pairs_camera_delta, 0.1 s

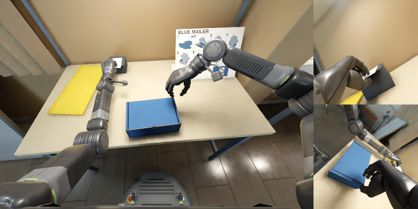R 93 -48 542, 0 60 80, -100 4 -2, 26, tips 15 26 124, 21 68 125, 4 68 125, -13 68 121, -27 70 109. L -275 -250 786, -6 -32 94, 4 95 32, 11, tips 15 -33 124, 21 -58 125, 4 -61 125, -12 -61 122, -27 -63 109. Base. Head 0 49. Camera 1336, 0 -60 -80

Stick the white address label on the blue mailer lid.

R: position x=+0 y=+0 z=+0 grip=+1 thumb thumb_x=+0 thumb_y=-1 thumb_z=+0 little little_x=+0 little_y=+0 little_z=+0 | L: position x=+0 y=+0 z=+0 grip=-8 thumb thumb_x=+0 thumb_y=-4 thumb_z=+0 index index_x=+0 index_y=+5 index_z=+0 middle middle_x=+0 middle_y=+5 middle_z=+0 ring ring_x=+0 ring_y=+5 ring_z=+0 little little_x=+0 little_y=+5 little_z=+0 | base forward=+0 left=+0 turn_left=+0.0
